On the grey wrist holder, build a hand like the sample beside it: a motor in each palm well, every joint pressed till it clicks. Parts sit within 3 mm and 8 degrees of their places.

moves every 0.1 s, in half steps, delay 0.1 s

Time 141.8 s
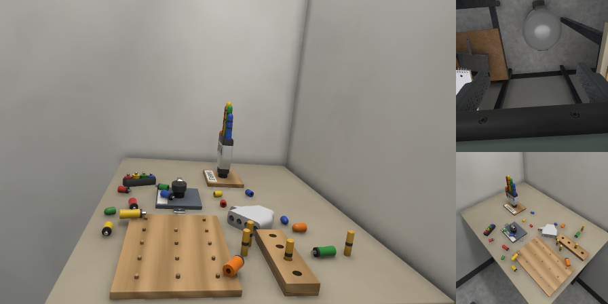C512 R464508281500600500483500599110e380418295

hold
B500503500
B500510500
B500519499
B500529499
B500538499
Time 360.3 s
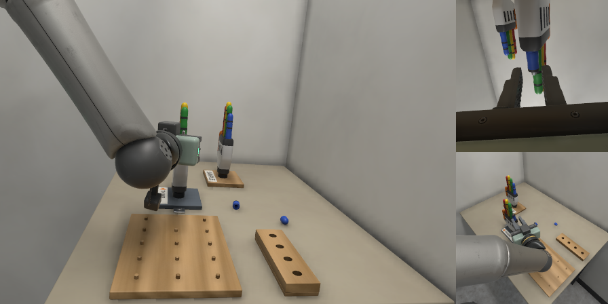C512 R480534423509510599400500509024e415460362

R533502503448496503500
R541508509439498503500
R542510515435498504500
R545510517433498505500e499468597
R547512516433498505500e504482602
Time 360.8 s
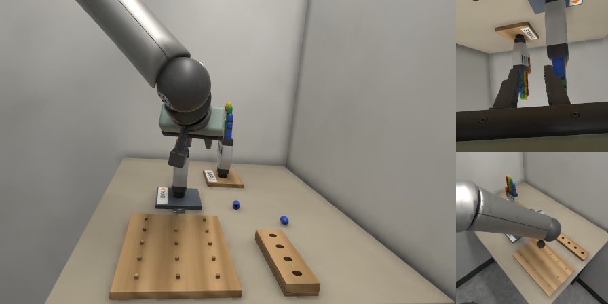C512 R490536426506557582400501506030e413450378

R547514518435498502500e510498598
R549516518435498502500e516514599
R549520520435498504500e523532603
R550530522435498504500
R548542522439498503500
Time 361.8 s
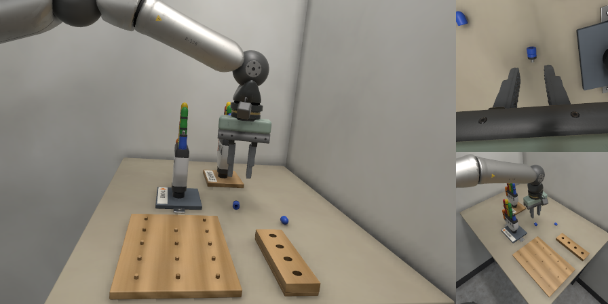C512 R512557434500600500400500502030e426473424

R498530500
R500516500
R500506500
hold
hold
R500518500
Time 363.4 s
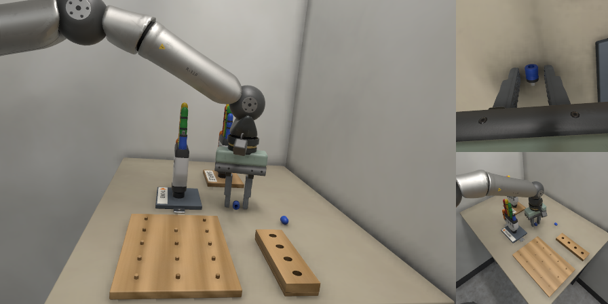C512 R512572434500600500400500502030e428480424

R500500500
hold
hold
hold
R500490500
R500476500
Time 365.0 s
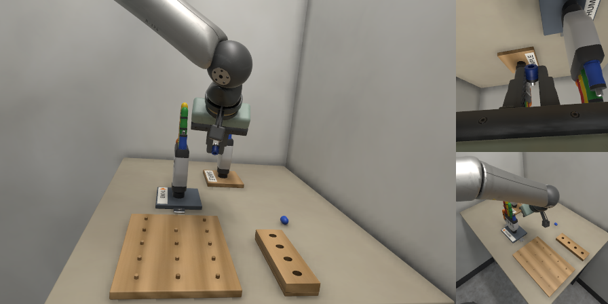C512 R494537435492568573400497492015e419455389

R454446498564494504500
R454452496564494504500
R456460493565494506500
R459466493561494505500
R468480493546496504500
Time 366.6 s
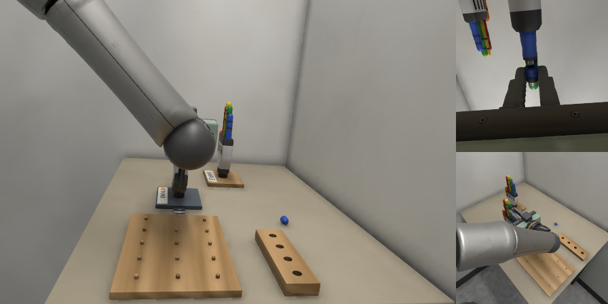C512 R479527433484501599401500484015e421467366

R500516500
R500518500
R500520500
R500528500
R500530500
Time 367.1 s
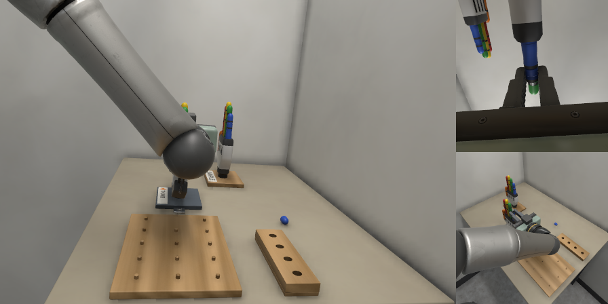C512 R479530433484498599401501484015e423470365

hold
hold
hold
R500512500
R500500500
R500498500
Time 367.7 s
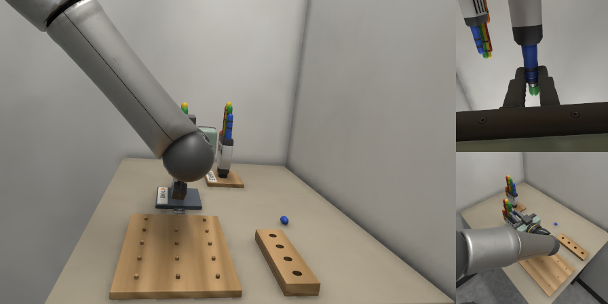C512 R479530433484499599401501484015e422470365

hold
hold
R500496500500500500510
R500496500500500500509
hold
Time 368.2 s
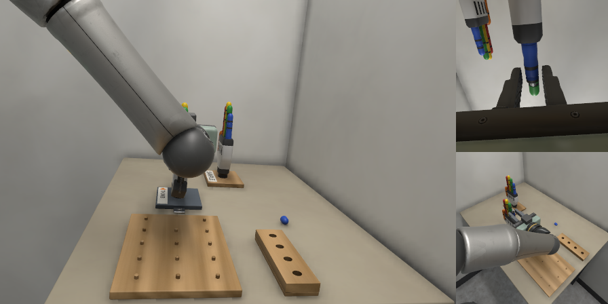C512 R479529433484500599401500484025e422469365

R500502500
hold
hold
R500490500
R500478500
R504468499496502501500
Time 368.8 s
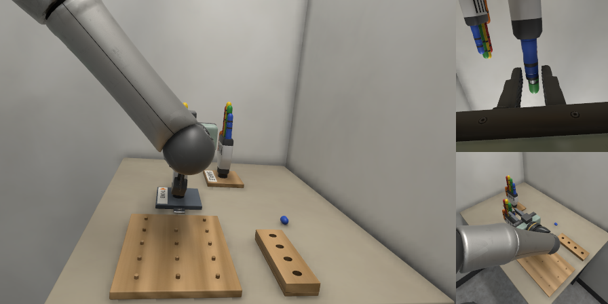C512 R479528433484501599401500484024e422468365

R514466497493506504500e487468513
R531486493481514508500
R549514491470522513511
R562532486462528515500
R568542483456530516500
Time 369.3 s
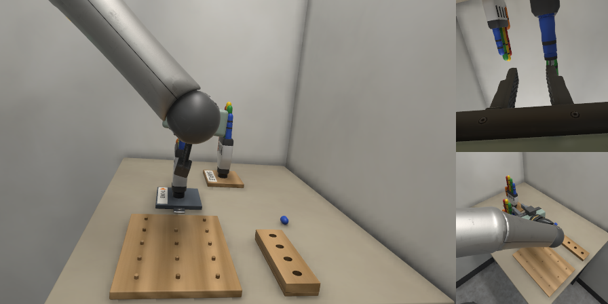C512 R488525431498520598401489500035e418459371

R581556478451534517500
R574546482452534517500
R569544480452534517500
R571548478453534519500
R569548479455534518500
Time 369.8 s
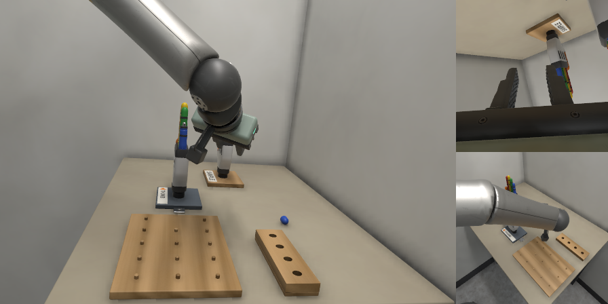C512 R509539425519562576409481538035e420457384

R567550477454534516500
R566552475452534517500
R566550475453534519500
R564550475455532518500
R558548477458530515500
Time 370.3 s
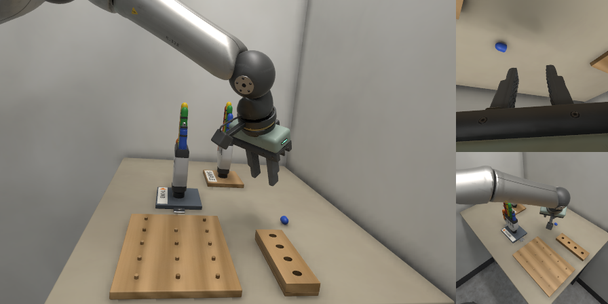C512 R528552418524591535429491570035e428470404

R544542484468524511500
R529536492477516507500
R516526497
R506518499496502501500
hold
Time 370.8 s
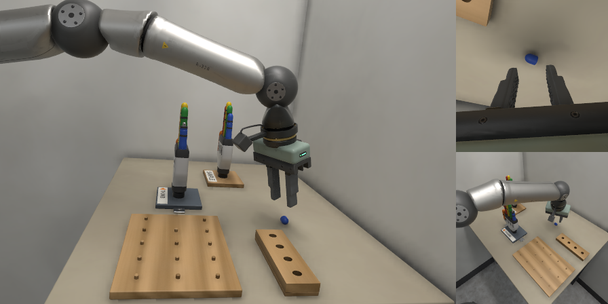C512 R535560416521597516439500579035e433486409

hold
hold
R503518503
R505534505
R507542505
R507538505
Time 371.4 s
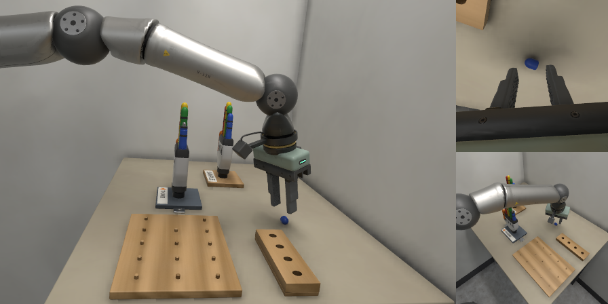C512 R536566417521597515439501580035e435492409

R505530503
R502516502
R500506500
hold
hold
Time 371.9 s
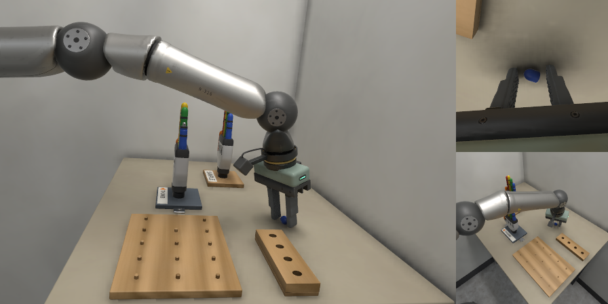C512 R537571417521597515439501579035e436496409

R500500500500500500465
hold
hold
hold
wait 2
R500490500
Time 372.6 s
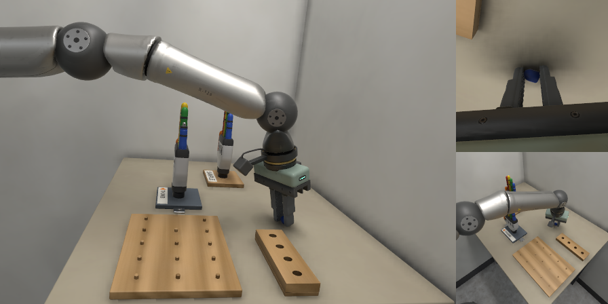C512 R537571417521597515439501579019e436496409

R496476499
R486464503500498500500
R474462512500494500500
R450470532500488500500e470414539
R423484550500484502500
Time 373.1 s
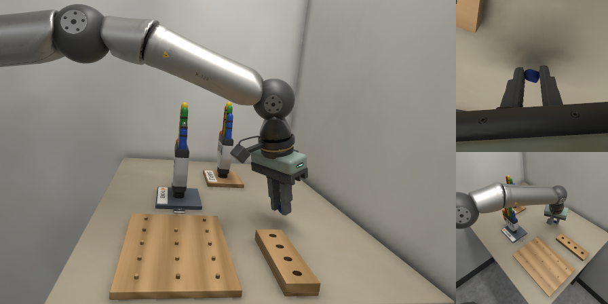C512 R532564419521596516437501577019e431481414

R408498557500480502500
R408510557500478502500
R426520545500484502500
R451524529500490500500
R476522513
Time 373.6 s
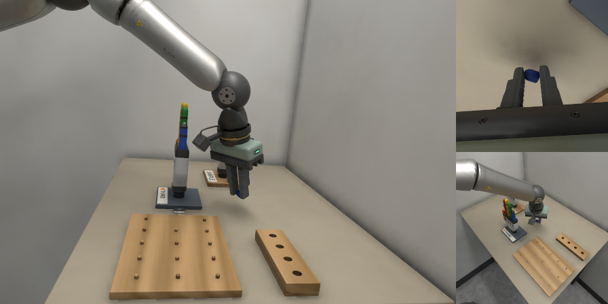C512 R510565433518596520425500566019e421463421

R493516506
R502510500
hold
R500500500
hold
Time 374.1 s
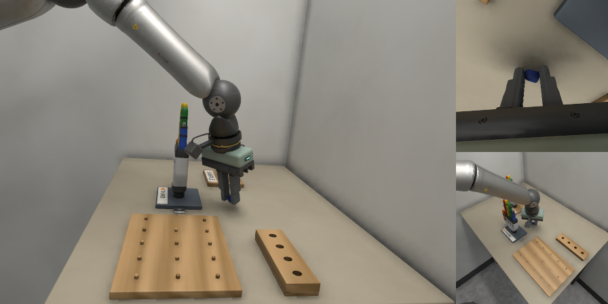C512 R508568434517596520424500565019e422463421

R500502500
R500508500
R500512500
R500512500
R500510500
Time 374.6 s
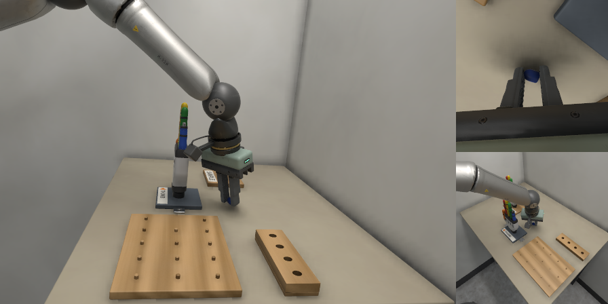C512 R508570434517596520424500565019e422464421

hold
R500500500500500500512
hold
hold
hold
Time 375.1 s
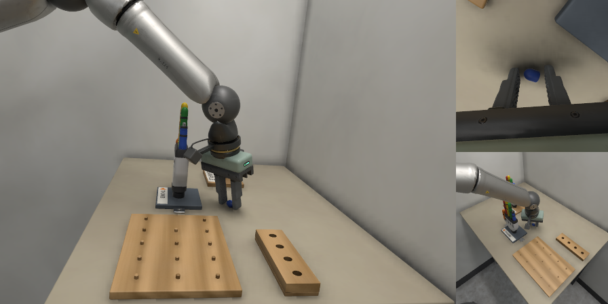C512 R508571434517596520424500565031e422465421

hold
hold
R500490498
R497478497498498500500
R495470495496490501500
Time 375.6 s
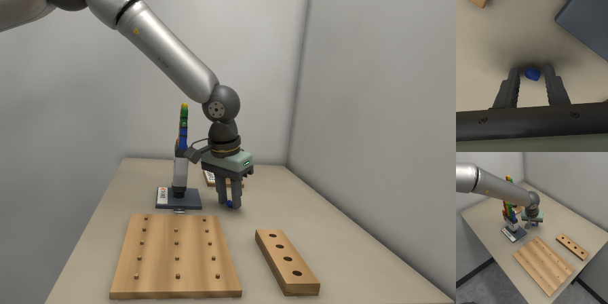C512 R508570434517596520424500565031e422464421

R495470497496482501500
R498474498492466502500
R498478502486450503500
R498482502484442503500e506514507
R500482500484440503500
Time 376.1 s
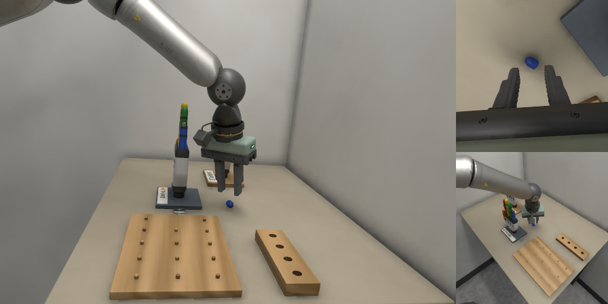C512 R507562434510598516407503537031e421463421

R502482500484440503500
R504482499484440503500
R503482497484442503500
R503488497486446501500
R504504499490460502500
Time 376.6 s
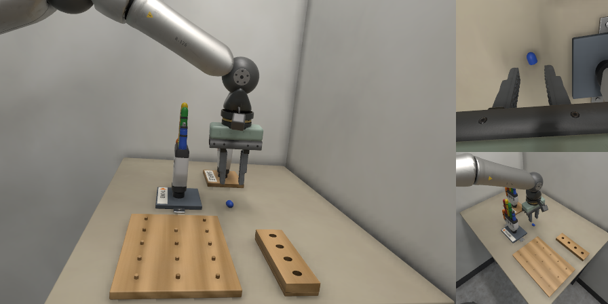C512 R508557433501600505401502485031e423466421

R504516499494476501500
R502522500498490500500
R500520500
hold
R500504500
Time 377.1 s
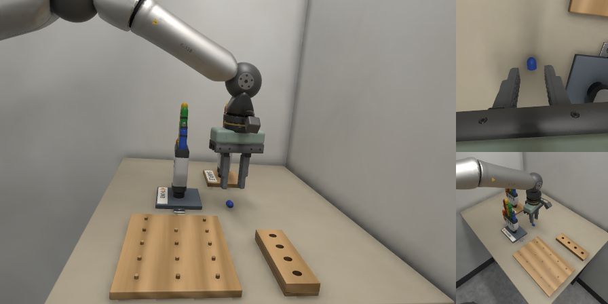C512 R509561433500600500407500465031e425470422

hold
hold
R500516500
R500532500
R500542500500502500500
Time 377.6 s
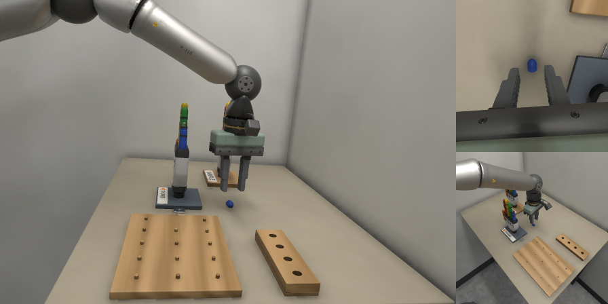C512 R508564433500600500406500465031e426472422

R500540500
R500530500
R502516500
R500506500
R500502500
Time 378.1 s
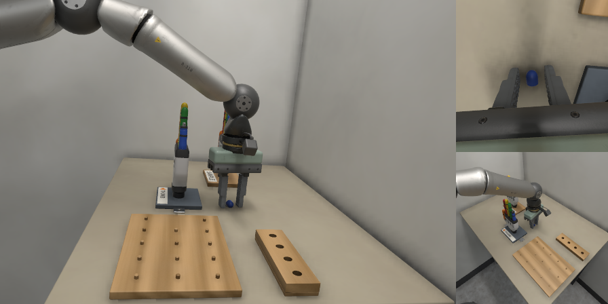C512 R509572433500600500406500466031e427475422

hold
R500500500500500500469
hold
hold
hold
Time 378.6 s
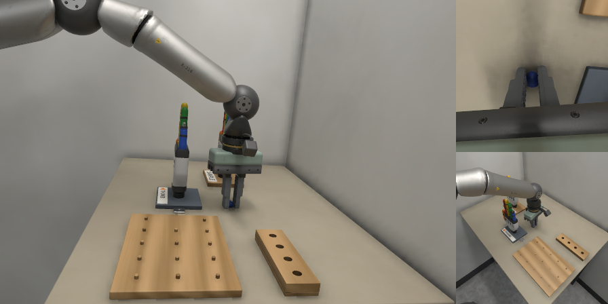C512 R509572433500600500406500466014e427475422

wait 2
R500490500
R500476498
R498464498500504502500
R495460497503512503500
R492462492506526509500
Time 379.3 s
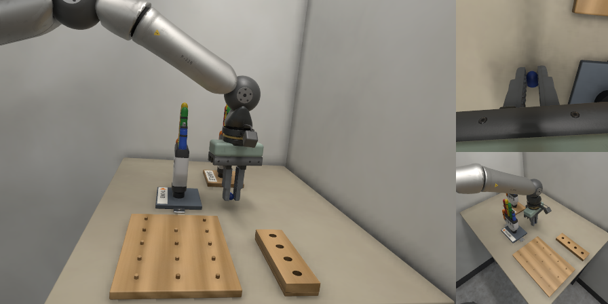C512 R508565433499600501405499470014e426471421

R487470487512540516500e503498487
R484476485515550519500e506500480
R480476486513554522500
R480476484511554524500
R482476485512554526500
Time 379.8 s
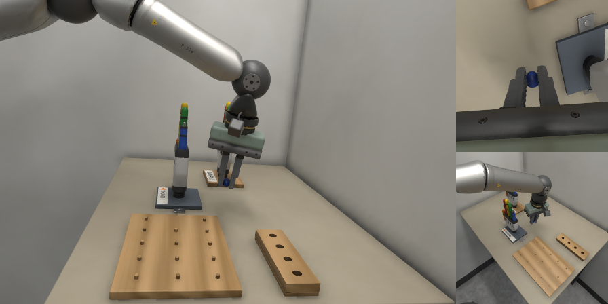C512 R504557429485597516403482515014e427471415

R482474485512554526500
R481474488510554526500
R481474490510554528500
R483474489511552530500
R483472489509552531500
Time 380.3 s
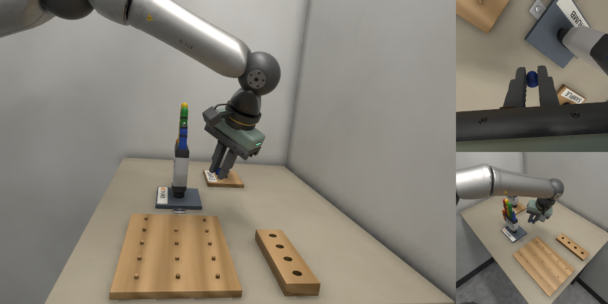C512 R499550425473589537431456557014e428470407

R482472492509550533500
R482474494510550535500
R483474496508550537500
R483472498508548537500
R483472498508546537500e497490484
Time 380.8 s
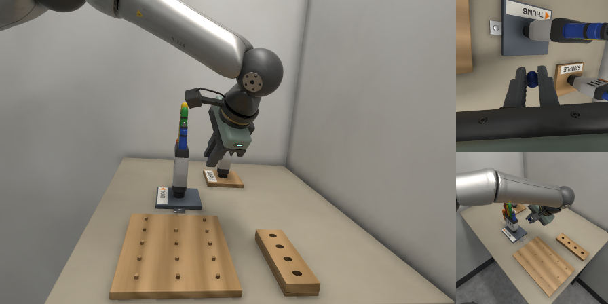C512 R494542424469575558483435574014e427468400

R484474500511546539500e495488487
R484472503511546541500
R484472503512544543500
R485472505512542543500
R485472507514540544500
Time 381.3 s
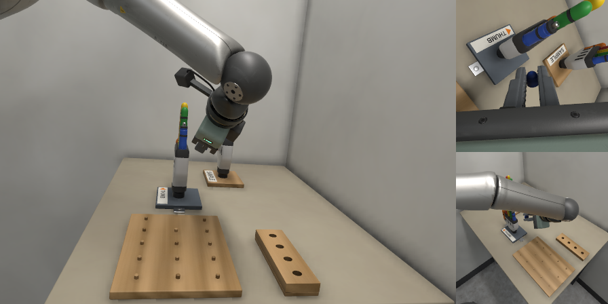C512 R489534424473556578541433562014e425463396

R485472507516540544500
R486472509516538546500
R484470512518536545500
R484472512521534547500
R486470511521532547500
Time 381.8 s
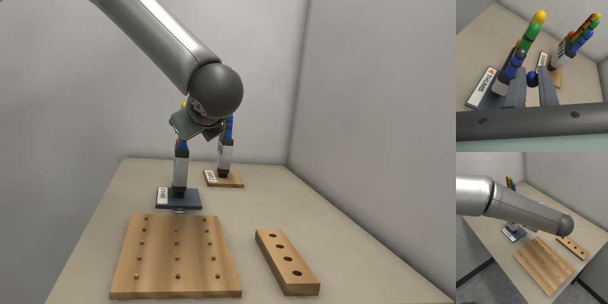C512 R485526427485532594584454529014e421457392

R487470515523532546500
R485470516525530546500e483478498
R485472514526526543500
R487476515525524539500
R487488513519518529500
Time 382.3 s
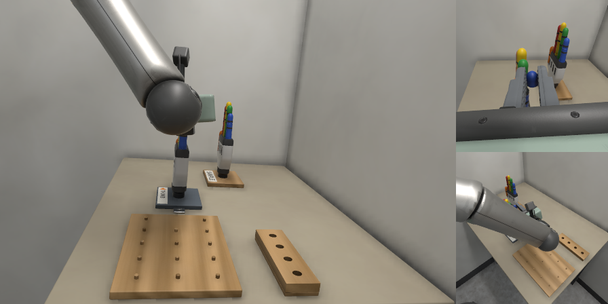C512 R481518431503506600600492497014e417452390

R488502511512508516500
R495514505506502507500
R498516502
R500510502
hold
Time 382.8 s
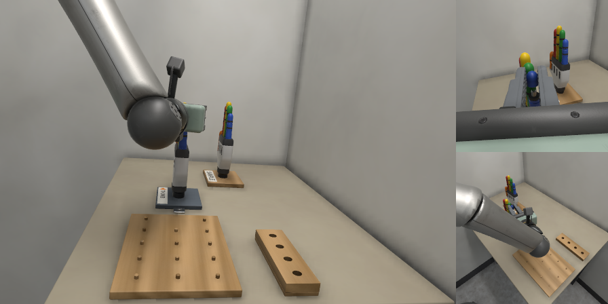C512 R480521433507501600600500493014e417452390

R500500500
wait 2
R500506500
R500512500
R500514500
R500514498
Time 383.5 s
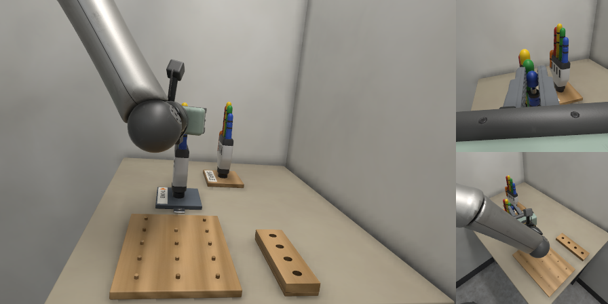C512 R480522433507501600600500493014e418453390

R500514498
R500518500
R500524500
R500528500
hold
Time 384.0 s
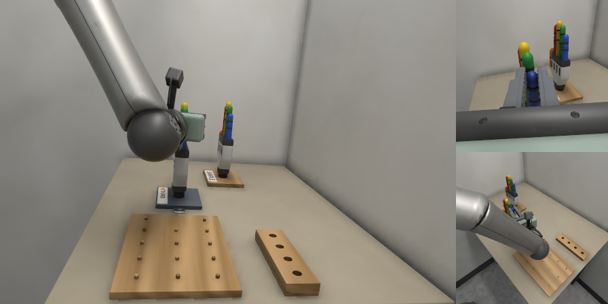C512 R480525433507499600600499493014e420456389

R500522500
R500522500495500503500
hold
R500520500
R500510500
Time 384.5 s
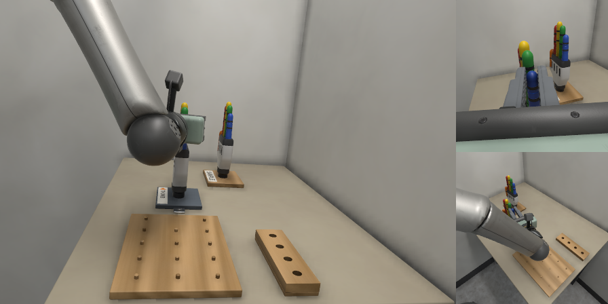C512 R480525433507498600600499493014e420456389

R500500500
R500498500
hold
hold
R500498498500500500510
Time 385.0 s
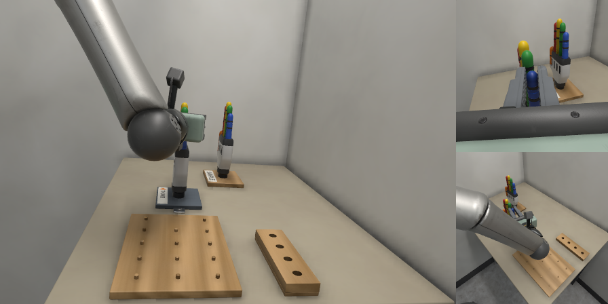C512 R480525433507501600600500493014e419455389

R500498498500500500509
hold
hold
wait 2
R500490502
R500480500
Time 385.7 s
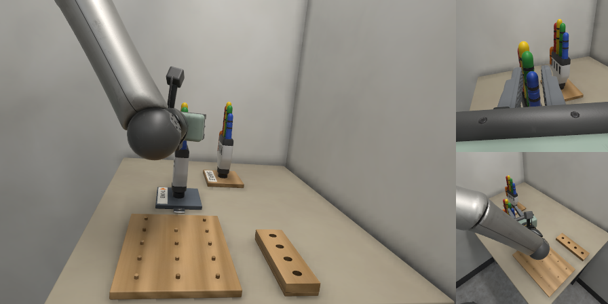C512 R480524433507501600600500493023e419455389

R498466490
R499458476500500500540
R495456452500500500540e483480487
R494460426500500500540e485486479
R494468407500500500517e485494452
